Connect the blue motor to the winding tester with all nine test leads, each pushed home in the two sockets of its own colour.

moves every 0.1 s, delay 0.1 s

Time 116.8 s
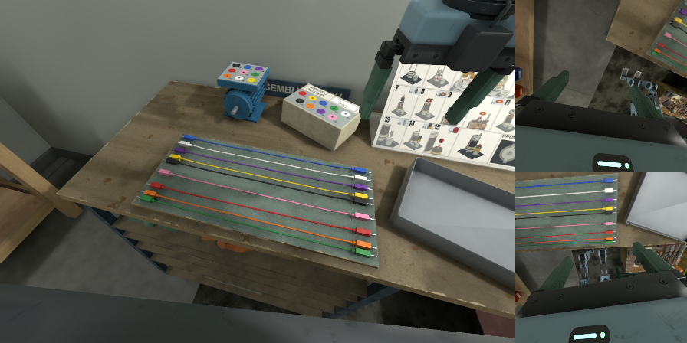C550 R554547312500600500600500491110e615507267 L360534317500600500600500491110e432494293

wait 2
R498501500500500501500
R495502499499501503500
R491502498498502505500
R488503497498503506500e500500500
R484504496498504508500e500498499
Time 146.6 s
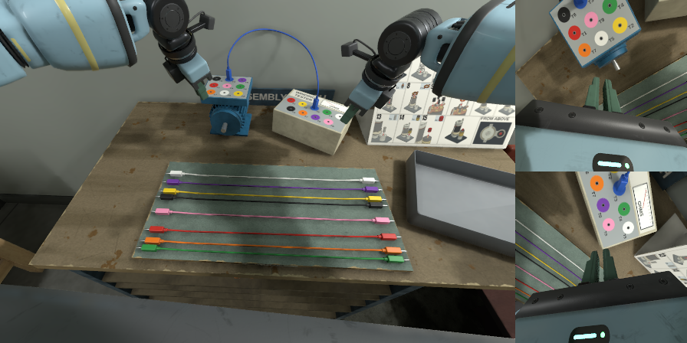C550 R557586362490596527559484579009e605527283 L465578376506594532562522424009e409526302

R507509473492493486500 L489514468492510514500
R507510473492493487500 L490515468491509514500
R508510473492493487500 L490515468491509514500
R508510474492493487500 L490515468492510514500
R507510473492493487500 L490515468492510514500
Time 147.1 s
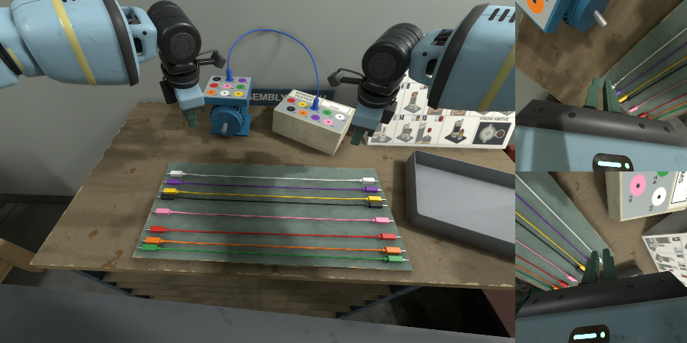C550 R561591347512598513543483589009e604524283 L459586358485597518540523411009e407524301

R507511473492493486500 L490516469492509514500e503499501
R507511474493493486500e492495503 L490517469492509514500e506497502
R506512474492493487500 L490517469492510514500
R506512475492493487500 L491517470492510514500
R506517476492493486500 L491521471491509514500
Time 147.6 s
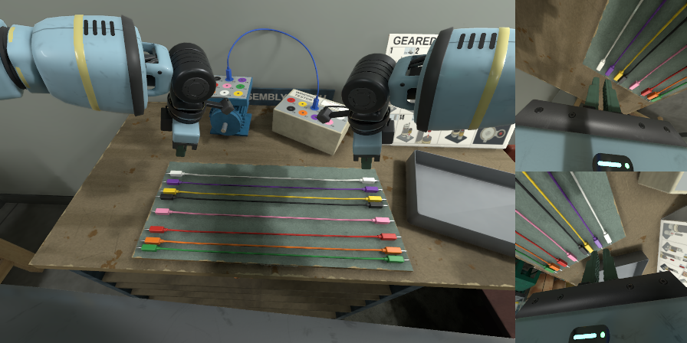C550 R565597333536593503526487596009e601521284 L453595341462592510517517403009e409523301

R505519479492493486500 L492522474492509514500
R504522481492493486500 L494524478492509514500
R503524484493493486500 L495526481493509513500
R502522488494494488500e480512510 L497524486494507510500
R501517493495496492500e482509508 L498519491495505508500
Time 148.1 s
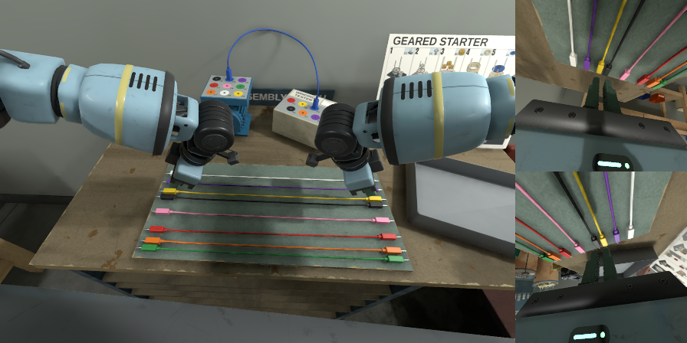C550 R567608321559581497511496599009e593527289 L449607327440580506497505400009e416529305

R500510497497498496500e491506504 L499510496
L500503498
hold
L500500500500500500500
L500501500
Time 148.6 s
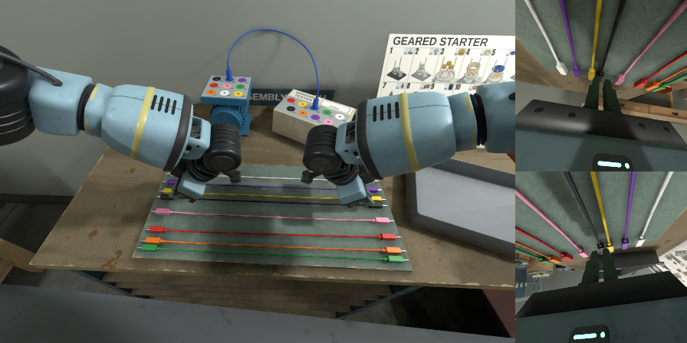C550 R567613319566575496506500600009e588530291 L449612325435576505492500400009e420533306

R500504501 L501505501
R501508501500499500500 L502509502500499500500
R501511500 L501510501
R500510500 L500509501e504503501
R500507500 L500507500
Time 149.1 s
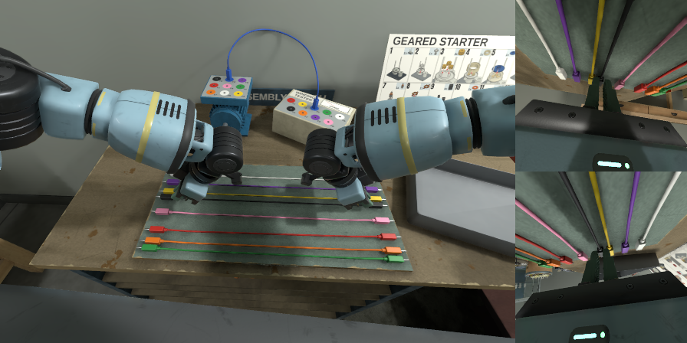C550 R568616319565575496506500600009e588531291 L449615325435576504493500400009e421535306

R500504500500500500527 L501504500500500500532
R500503500 L500503500
L500501500
hold
hold
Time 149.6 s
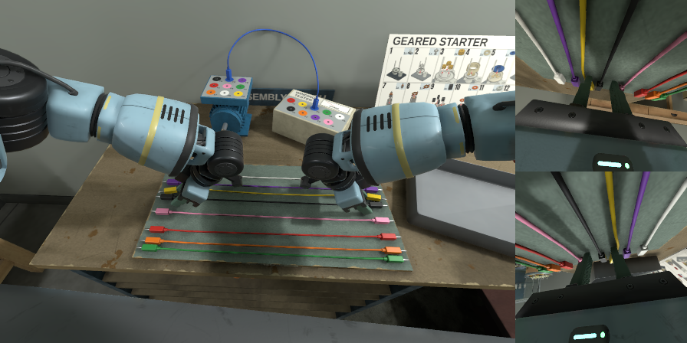C550 R568618320566575496506500600036e588533292 L449618325435576504493500400040e422536307

hold
R500500500500500500483 L500500500500500500478
hold
hold
hold
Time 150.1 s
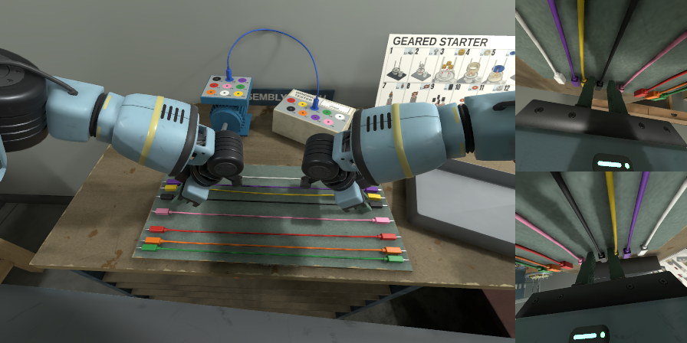C550 R568618320566575496506500600019e588533292 L449618325435576504493500400019e422536307

R501500500 L499500500
R505500500500500498500 L493500501500500502500
R510500500500500495500 L487501501500500504500
R510500499500500495500 L486501501501500505500
R509502499500500496500 L489501501501500504500
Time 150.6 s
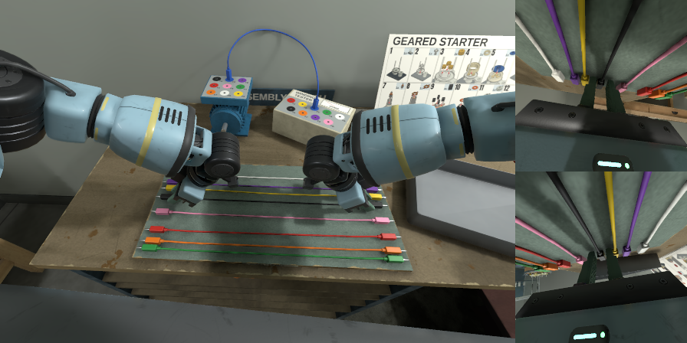C550 R570618320569572496506500600019e588533292 L446618326432573504493500400019e421536307

L495501500500500502500
R504502500
hold
R503502500499501500481 L501500500500500500481
hold
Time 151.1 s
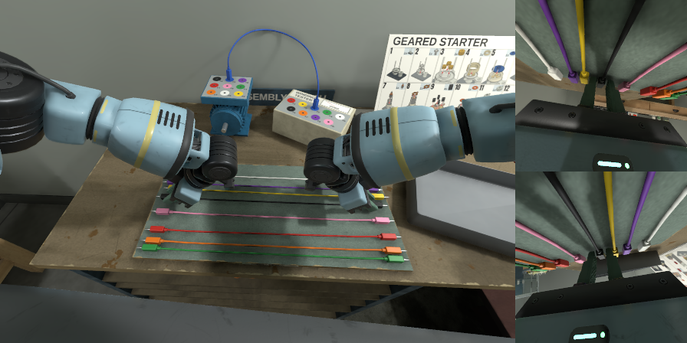C550 R572618320571571496506499600019e588533292 L443618326430571505493500400016e421536307

L500500501
hold
hold
L500500500
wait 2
R500493501502502504500 L502490503502498497500
R497483504504504509500 L503480506504495492500
R494474509507506512500e517479491 L505472509506493489500
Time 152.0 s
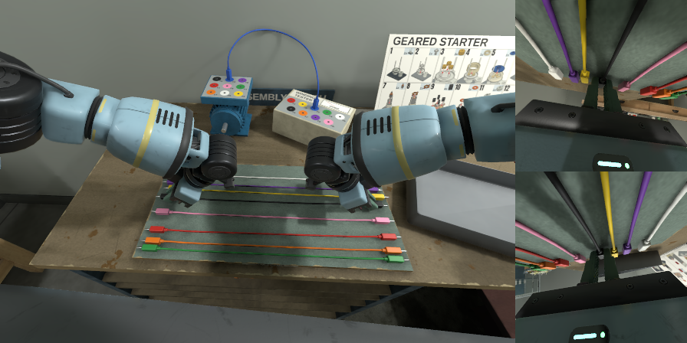C550 R572617319569572496507499600011e589532291 L444617326431572505494501400011e420535306

R491473511507507513500e517479490 L505471512508491488500e482479492
R489473514508507514500e517482489 L505471517508491487500
R489476516508507515500 L506473520508491486500
R488480519508507514500 L506476522508490486500
R488483521507506514500 L506478525508490486500
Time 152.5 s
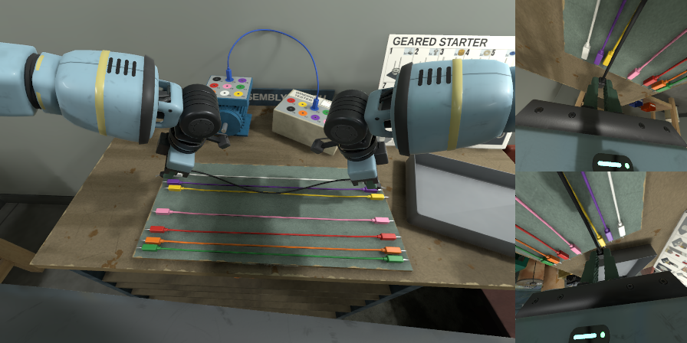C550 R567603326548587500521489597011e598523286 L446601334449586506512514402011e409525302

R487486523507506514500 L506480528509491486500
R486488524508507513500 L507482529509491486500
R485489525508507513500 L507483529509491487500
R485489525508506514500 L507484529508491487500
R486490525508506514500e502501499 L507484530508491486500e496498498
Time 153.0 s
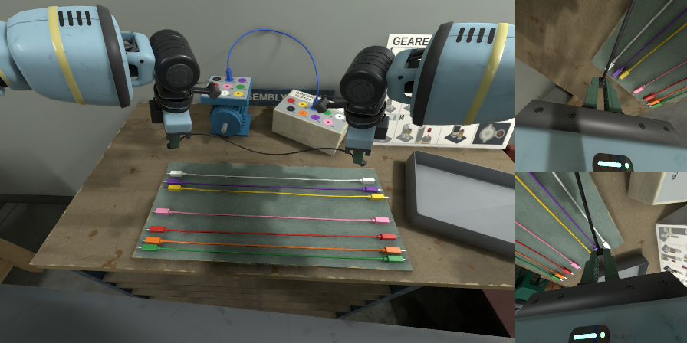C550 R559595339525596508537483591011e601523284 L450590349471595514534524409011e403523299

R486490525508507513500 L507484530509491486500e497497498
R485490525508507513500 L507484530509491486500
R485492525507506514500 L507486530509491486500
R486492526507506514500 L507486531509491486500
R486492526508507513500 L507486531508491486500
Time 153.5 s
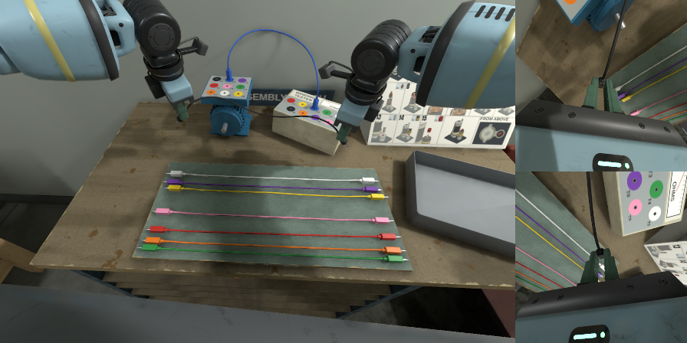C550 R551589353501598520553482583011e601525285 L454582365494596526556525421011e402524299

R485492526508507513500 L507487531508490486500
R484492526508506514500 L508487531509490487500e504501502
R485493526508506514500e497506503 L508488532509491487500
R485492526508507513500 L509487532509491486500
R485492526508507513500 L508489531509491486500
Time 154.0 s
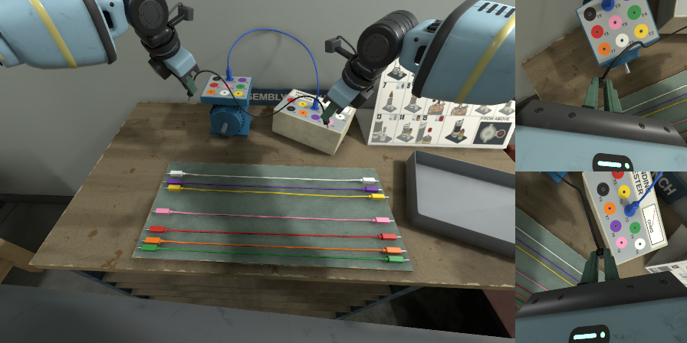C550 R543584367480592535567487573011e600529286 L458574383512590541575519436011e404525300

R485495526508506513500 L507490532509491486500
R484494527508506514500 L508491533509491486500
R483497527508507513500 L510493533508491487500
R482504528507506512500 L511502534507492488500
R480511529506504510500 L513509534506493490500
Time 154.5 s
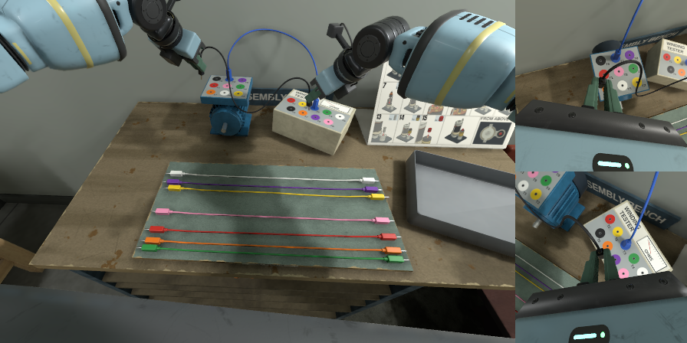C550 R535581382464578551578495562011e596535289 L463569400526578558588506453011e409530303

R482515527504503506500 L512514531504496494500
R485514522502502502500 L511513526503498498500
R491508512 L507508514
hold
L499499499500500500500
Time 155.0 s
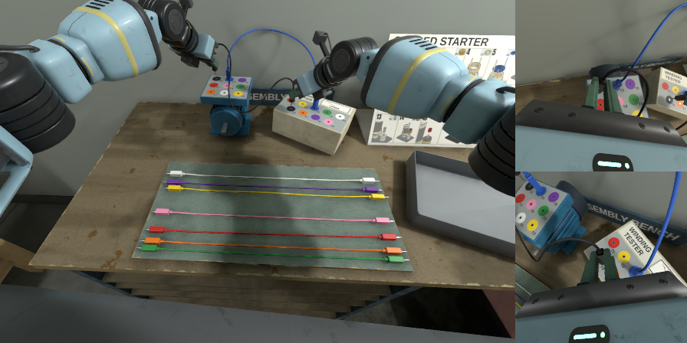C550 R526587394459571557581500558011e582543293 L469575415529571564591500459011e426538307

L500500499
hold
hold
hold
R500501499 L500503500
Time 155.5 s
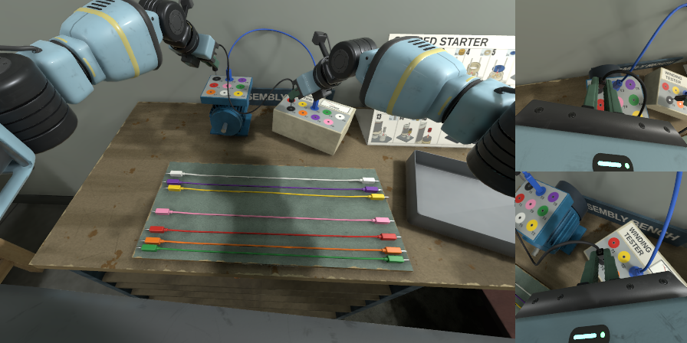C550 R526587394459571557581500558011e582543293 L469575415529571564591500459011e426538307

R500503498 L500506500501500500500
R500505499 L500507500
R500505500e500499500 L500506500
R499505500 L500506500e501499500
R499506500 L500507500499500500500
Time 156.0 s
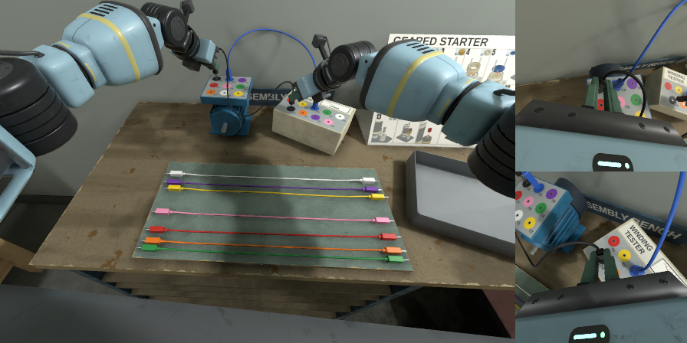C550 R526589394459571557581500558011e583544293 L469577415529570565591500459011e425539307

R500511500499500500500 L500509500
R500516500498500500500 L500515500498500500500
R500520501497500499500 L500517501497500501500
R500518501 L500517500497500501500
R500521501497500498500 L500520501497500501500
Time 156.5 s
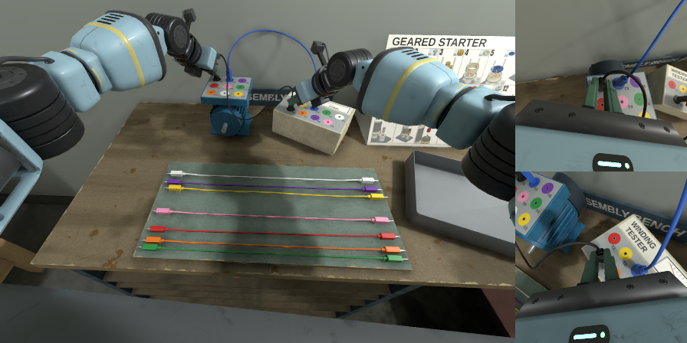C550 R526592395459572557581500558011e581546294 L469581416529571564591500459011e427541308

R500523501495500498500 L500524501495500501500
R500524501 L500525501
hold
hold
R500517501496500498500 L500518501495500502500
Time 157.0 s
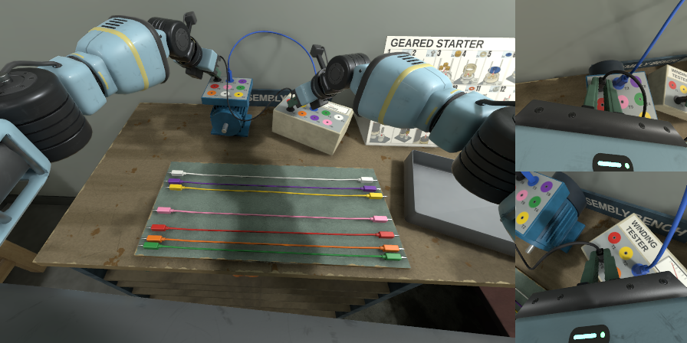C550 R526593396459571557581501558011e580548296 L469582417529570565591500459011e428543310

R500511501497500498500 L500511501497500501500
R500505501498499498500 L500505501498501501500
R500500501499499499510 L500500500499501500510
R500499501500500499507 L500499500499500500507
hold
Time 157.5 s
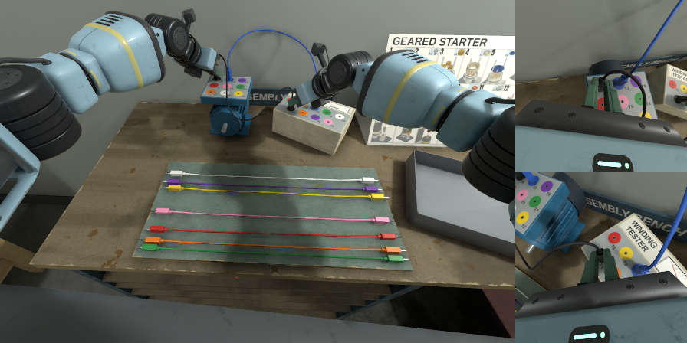C550 R526593394458571557581501559017e583546294 L469581415530570565591500459018e425541307

hold
R500498498 L499498499
R502489497 L498489497
R506478493e514483497 L496478492
R513475483499499499500e526479493 L491475481500501501500
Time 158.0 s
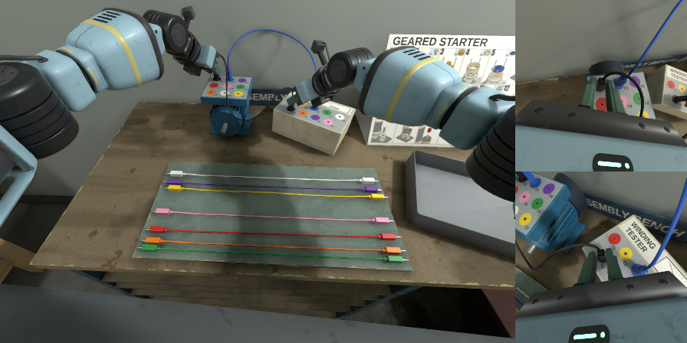C550 R526590393459571557581500558018e584545293 L468579414529570565591499459018e424540307

R518480474498498497500e533480489 L488480471498502503500e462479489
R520487469496497493500 L487488464495504507500e465478486
R520492466494495490500 L488495461493507510500
R518500466492493488500 L489505461492509513500
R516507467491493486500 L491511461491509514500
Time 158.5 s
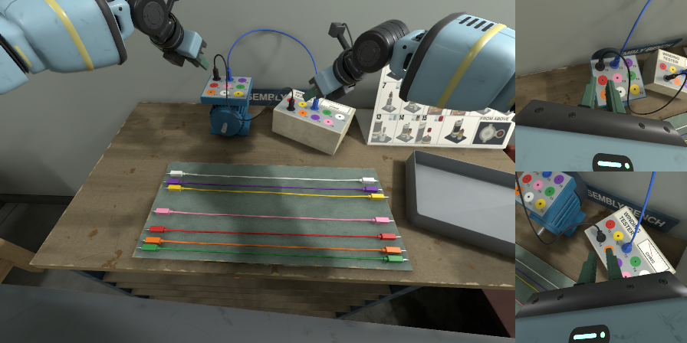C550 R535579380464577552578495562018e599533287 L462569399526576559588506454018e406529302

R515507468492493486500 L492512462491509514500
R515508468492493486500 L492512463490510514500
R515508469492493486500e506488494 L492513463490510514500e493491495
R515508469492493486500e505488495 L493513463491509514500e494491495
R515508469492493487500e505490495 L492513463491509514500e494493495
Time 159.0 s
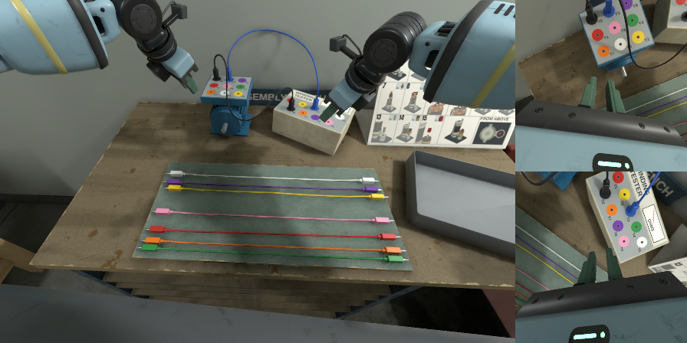C550 R544583362480591536567486573018e605527283 L458574378513590542575519437018e399525298

R514509468492493487500 L493513463491509513500e495495496
R514507469492493486500 L493512464491509513500e497495497
R514509469492493486500 L492514464491509514500e498497498
R514509469492494487500 L492514464491509514500e500496499
R514509469492494487500 L493514463491509514500e502495500
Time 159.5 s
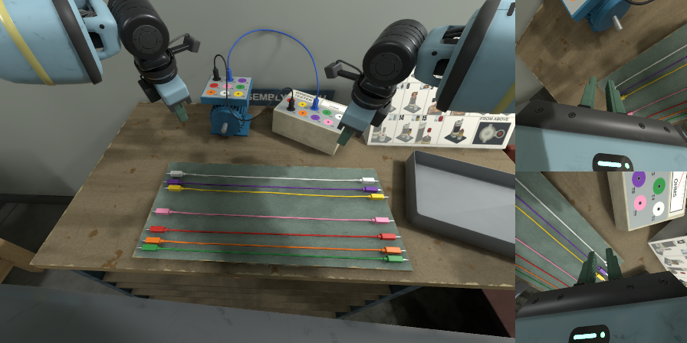C550 R552588345501598521552481584018e607522281 L453581358495596527558525422018e397522295

R514508470492493486500 L493513464491509514500
R514509469492493486500 L493514464491509514500
R514509470493493487500 L493514464491508513500
R514510470493494487500 L493514464491508513500
R514510469492494486500 L493515464491509514500
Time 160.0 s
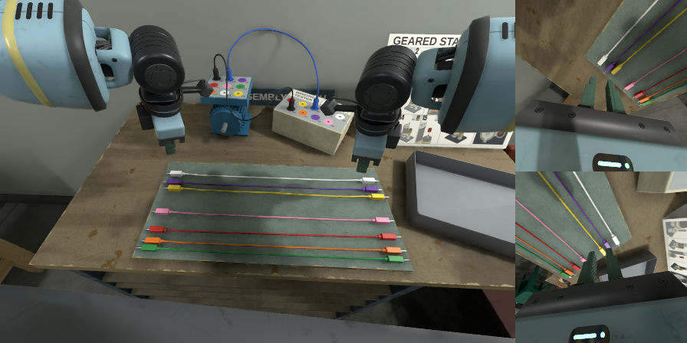C550 R560592327524597509536482592018e608519279 L449588338473595514537524410018e398521295

R513511469492493486500e494496503 L493515465491509514500e510499505
R513511470493493487500e493497503 L493515466491509513500e512500506
R513512471493494487500e492500505 L493516466491509513500e513503507
R512516472492494486500 L494519467491508514500
R511517475492493486500 L495521470492508514500
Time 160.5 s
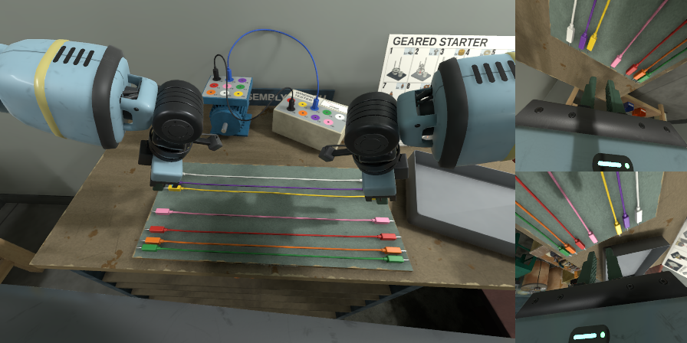C550 R567599311548588501520488597018e605518281 L445597319451587506515515402018e403522298

R509521478492493486500 L496524473492509513500
R507524480493494487500 L497525476492508512500
R505522485494495489500 L498524482493506510500
R503519490495496492500 L499520488495505508500
R501511495498498496500 L499511494497503504500
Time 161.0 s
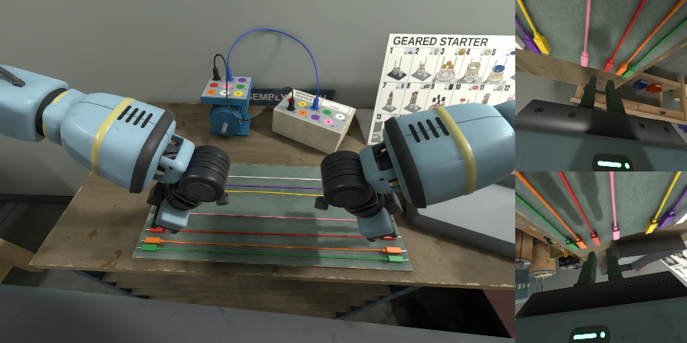C550 R572610299568573497506498600018e596525287 L443609305432573503498503400018e414530304

R501504498500499499500 L500504498
R500500500
hold
L500501501
R500504501 L500504502
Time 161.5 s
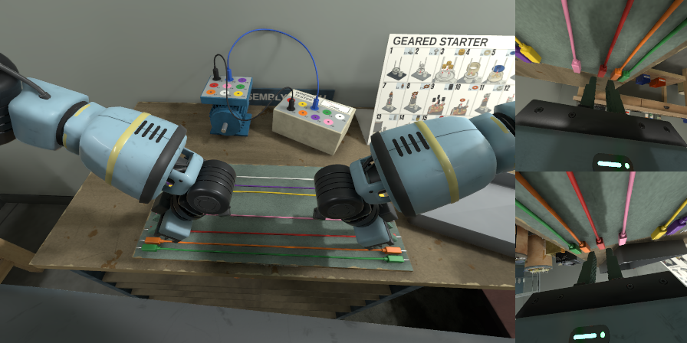C550 R572613298571571497504500600018e594528289 L443612303430571503496500400018e417533305

R501508502500499500500 L501508502
R501510502 L501511502
R500510501 L501511501
R500508500 L500508500e504502501
R500505500 L500505500
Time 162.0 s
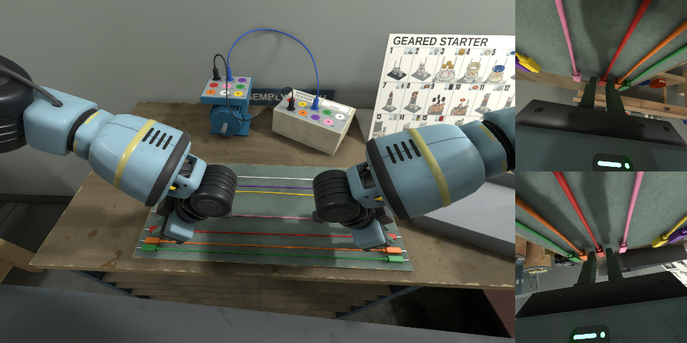C550 R572617298571571498503500600018e594530289 L444617304430571503496500400018e418536306

L500502500
hold
R500500500500500500482 L500500500500500500482
hold
hold
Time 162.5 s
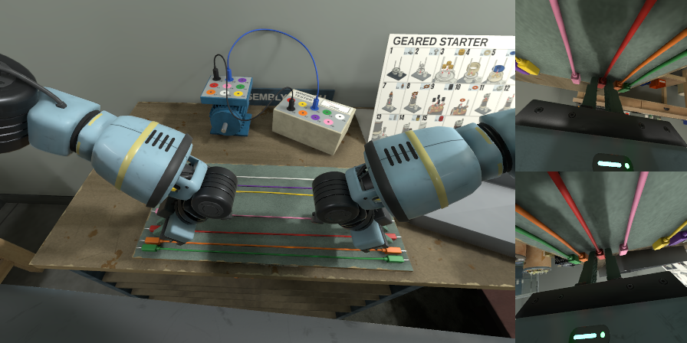C550 R572618299571571498503500600012e593531289 L444618304429571503496500400012e419536306

hold
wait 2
R498490503502503504500e506489496 L501490503502498496500
R496480506505505508500 L503479507504496492500
R493473510508507510500 L504471512505495489500
R492472514509508512500 L504470516505494487500
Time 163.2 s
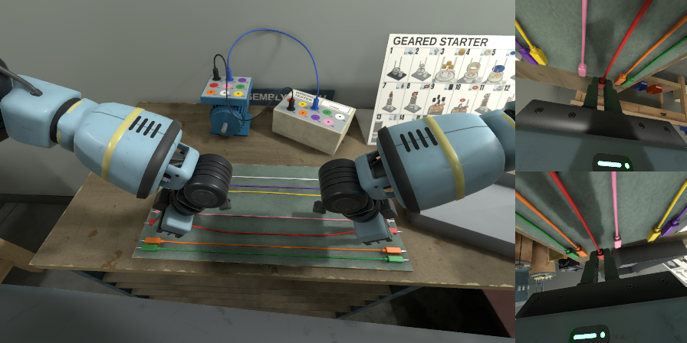C550 R571612300565576498508495600011e596527288 L444612306435576503500504400011e415532305

R491473519509509513500 L505470522506493486500
R490476522509509513500 L505473526506493485500
R489481526509509513500 L505476530506493485500
R488484529509509513500e508493493 L505478533507493485500e481489488
R488487530510509513500e506497495 L506480535507493485500
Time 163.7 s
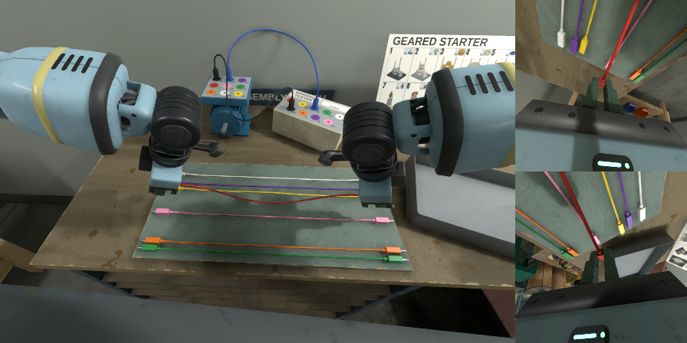C550 R566599312544590503528483594011e605520281 L447597320458591505515513402011e401524298

R487488532510509513500e506500496 L506482537507493484500
R487490533510509513500e504502498 L506483538507493484500
R487490533510509513500e503500498 L505484538507493485500
R487492532510509514500 L505485537507493485500
R487491533510509514500 L506484538507493484500
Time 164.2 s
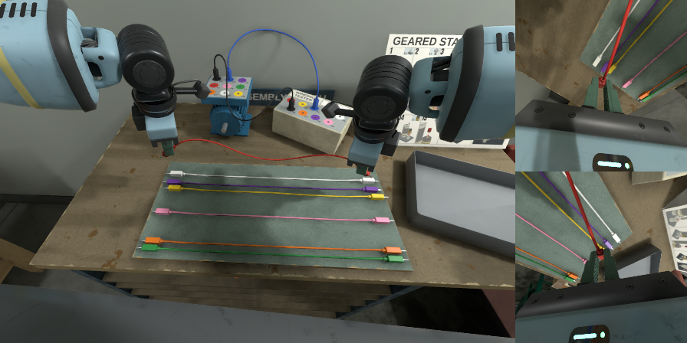C550 R559593330522596515549476584011e607519280 L450587340485598514533518407011e394522294

R487492533510509513500 L506485538507493484500
R487492533510509513500 L506485538507493485500
R487493532510508513500e499505502 L506486537507493485500
R487493533510508513500e497504503 L506486538507493485500e501505502
R486493534510509513500 L506486538507493485500e503505503
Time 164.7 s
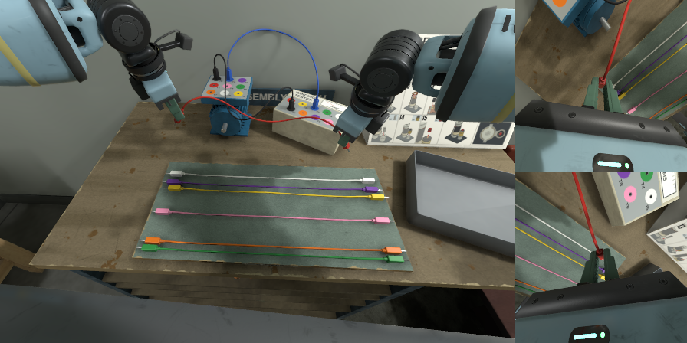C550 R551588348501595530568477569011e607523280 L454579361511596526550517415011e392525293

R486493534510509513500 L506486537507493485500e504506504
R487494533510509513500 L506487537507493484500e505507505
R487495533510509513500 L506489537506493485500e507507505
R487494534510509514500 L506487538507493485500
R487495534510509513500 L507490537507493485500
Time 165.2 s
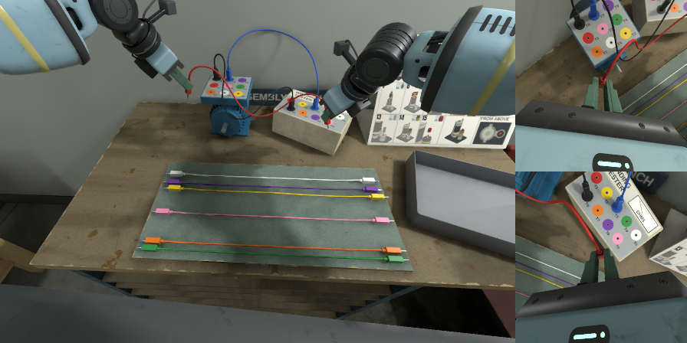C550 R544584367485586548584485552011e604527283 L457572382533586539565510424011e395528296

R485496537510509513500 L508492537506493486500
R484498539509508512500 L509495535506494487500
R484502541507506509500 L512503528505496490500
R484505541505504506500e465514515 L513510520503497495500
R484506540504503504500e458514515 L512510514501498498500
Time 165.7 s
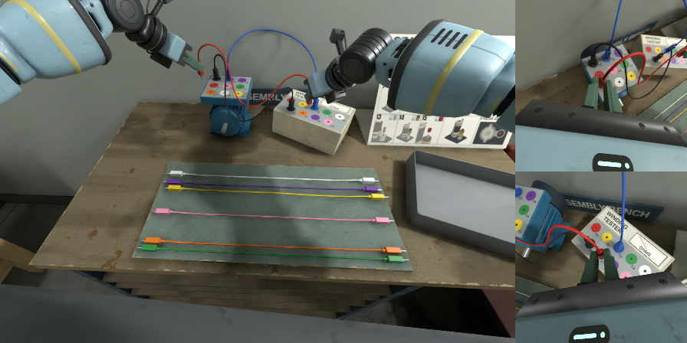C550 R536584388476574563592498538011e595535289 L462570399547572551573501432011e404535301

R484506537503502502500e453516513 L509508510
R485505530e451515510 L508507508500500499500
R486505523501500501500 L508507508
R490502515 L506502507
R496502506
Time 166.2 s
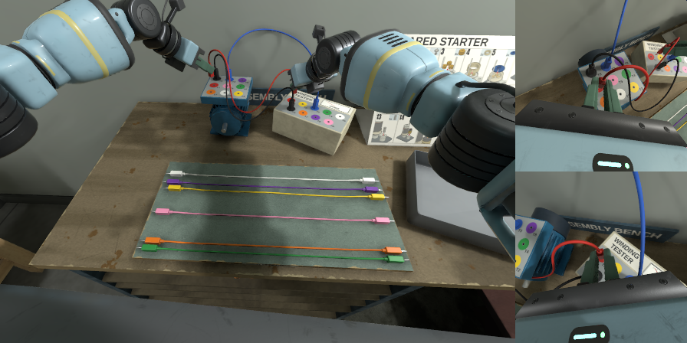C550 R528586405474571566593501536011e570543296 L467574405548571552574499433011e413539304

L500500500501500500500
hold
hold
L500501500
hold
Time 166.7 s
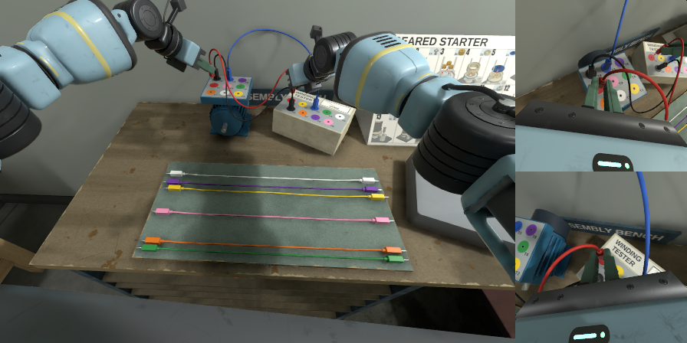C550 R527587406475571566593500536011e565544296 L467574405548570552574500433011e414539305

hold
hold
hold
hold
hold
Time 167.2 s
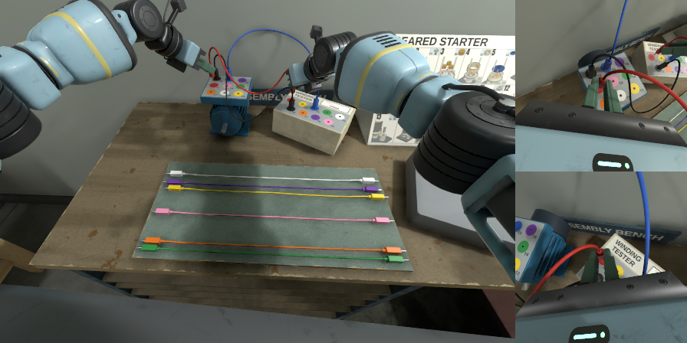C550 R527587406475571566593500536011e565544296 L467574405548570552574500433011e414539305

hold
R499503500 L500503500
R499507499 L501506500
R499508499 L501506500
R500506500 L501505500
R500505500 L500505500
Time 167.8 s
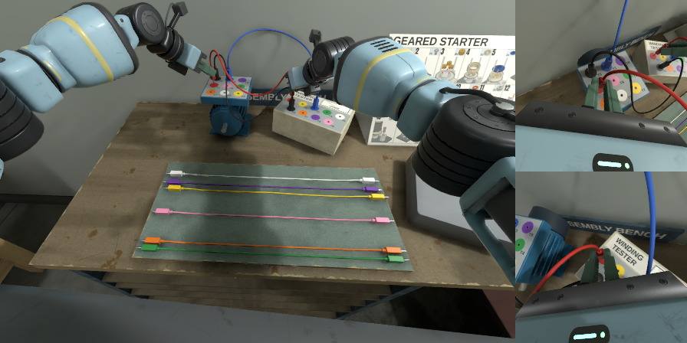C550 R527589405475571566593500536011e565545296 L468576405548570552574500433011e414540305

R500507500 L499507500499500500500
R500510500499501499500 L499509500
R500514501498501499500 L500513500498500501500
R500518501497500499500 L500516501
R500520501 L500518501497500502500
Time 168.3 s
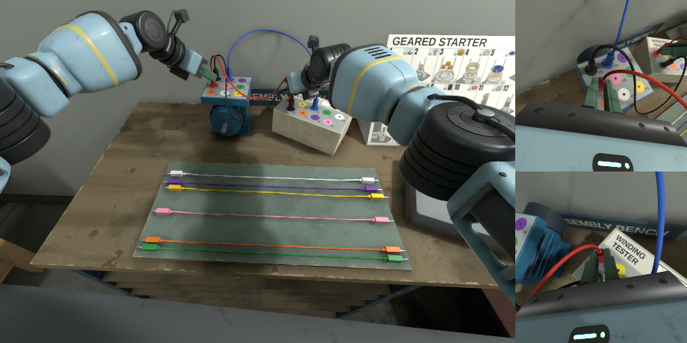C550 R527592406475571566594500535011e562547296 L468580406548571552574500433011e414542306

R500521501497500499500 L500521501496500502500
R500519500e470507497 L500521501495500502500
R500520500e479506497 L500522501
Re491506499
hold
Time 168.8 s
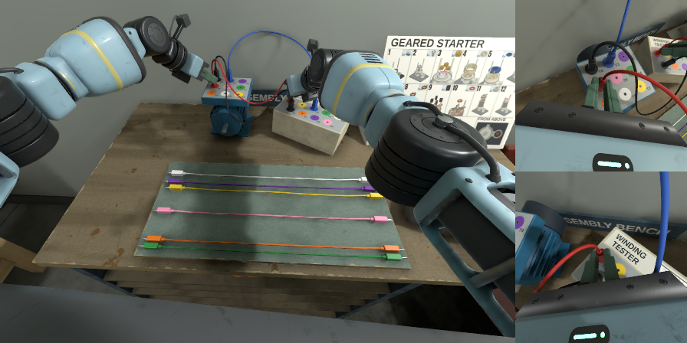C550 R527594408475571566594500535011e551549297 L468582407548570553574500433011e416544307

hold
hold
R500514501497500499500e523504503 L500518501496501503500
R500511500498500499500e538502504 L500514501496501502500e501498501
R500506499500500499500e532499503 L501510501497501502500
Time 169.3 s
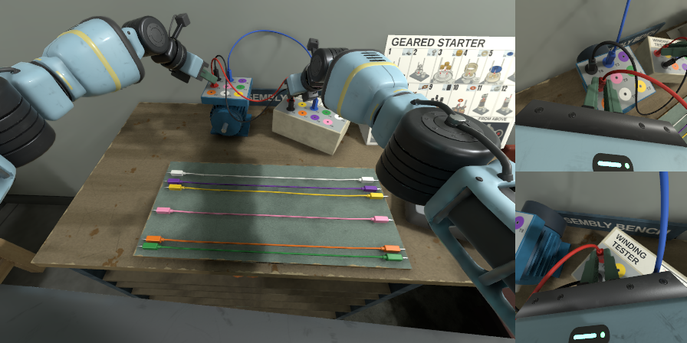C550 R527593407475571566594501535011e554549297 L468581407548570553574500433011e415544307

R500500500501500500500 L500505501498500501500
R500495500501500500510 L500500500500500500510
R500494500501500500507 L500499500500500500507
R499494498 L500497500
R501487495 L498488497
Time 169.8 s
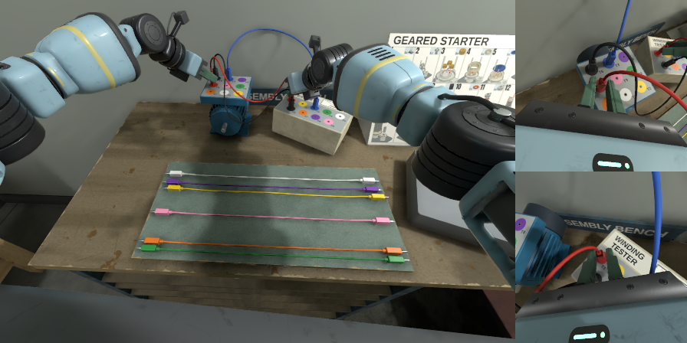C550 R527592405475570567594500535018e566547295 L468580405548570552574500433018e413542304

R505479491 L495479494
R510481482499499499500 L492479491
R515491472498499498500 L490488489500500501500
R517496464498498498500e549483489 L490492489499501502500
R518495460497497497491e546481485 L490492489499501502491
